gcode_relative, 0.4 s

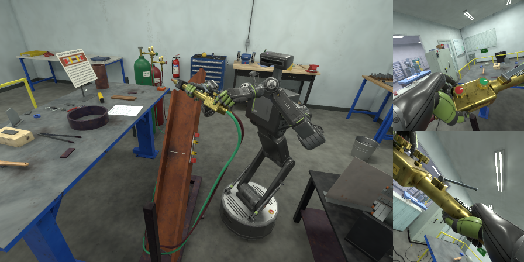R 616 -69 1302, 81 19 -55, 51 23 83, 0, tips 69 59 103, 20 33 82, 6 28 76, -8 25 73, -19 25 73. L 558 162 1345, 41 -46 -79, -89 -2 -46, 38, tips 16 -11 125, 16 -85 126, 6 -44 67, -10 -40 60, -21 -40 54. Base. Camera 1084 847 1703, -43 -75 -50, -87 49 3

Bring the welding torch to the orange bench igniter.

T1 G91 G1 X0.1 Y0.3 Z0.2
T2 G91 G1 X-0.1 Y-0.3 Z0.0 A0.0 B0.0 C0.0 S23.8
T2 M100 (middle) 0.0 -0.1 -2.7
T2 M100 (ring) 0.1 -1.0 -1.5
T2 M100 (little) -1.1 -0.7 -2.5
M100 (base) 2.6 17.0 -6.1
